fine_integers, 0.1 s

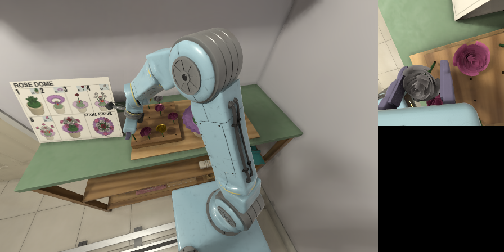R 440 350 902, 4 44 -90, 100 -10 0, 51. Camera 15 168 1369, 62 -13 -77, -21 -98 0
44032,35043,90234,-20722,-18773,-4735,5082

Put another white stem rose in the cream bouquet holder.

44042,35058,92129,-20741,-18774,-4722,4155
